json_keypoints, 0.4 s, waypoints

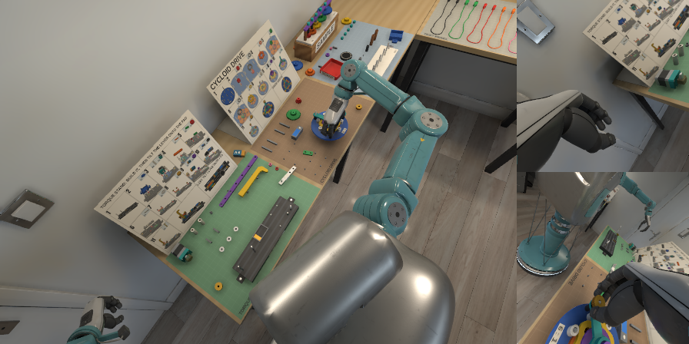R 347 -552 93, 0 -1 -100, 16 99 -1, 17, tips 15 30 124, 25 61 126, 6 63 125. L 571 318 144, -1 0 -100, -95 30 1, 16, tips 15 -31 125, 24 -63 126, 7 -63 126. Base. Camera 156 47 916, 36 -33 -87, -83 -55 -13
{"right": {"points": [347.1, -550.4, 212.6, 344.4, -570.1, 92.8, 350.4, -533.3, 92.4], "thumb": [14.6, 29.7, 124.4], "index": [24.5, 61.3, 125.6], "middle": [6.0, 62.8, 125.3]}, "left": {"points": [571.4, 317.9, 264.0, 553.4, 323.6, 144.1, 588.1, 312.7, 143.9], "thumb": [15.0, -31.2, 124.8], "index": [24.4, -62.7, 126.0], "middle": [6.5, -62.5, 125.5]}, "base": [0.0, 0.0, 0.000]}

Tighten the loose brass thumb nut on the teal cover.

{"right": {"points": [348.3, -550.8, 212.4, 337.5, -555.7, 92.5, 357.7, -546.4, 92.3], "thumb": [17.0, 43.7, 120.4], "index": [22.9, 53.9, 123.4], "middle": [6.0, 57.1, 123.1]}, "left": {"points": [571.8, 318.2, 263.6, 553.7, 323.9, 143.7, 588.4, 313.0, 143.5], "thumb": [15.1, -30.6, 124.8], "index": [24.4, -62.8, 125.9], "middle": [6.5, -62.6, 125.6]}, "base": [0.0, -0.2, 0.000]}
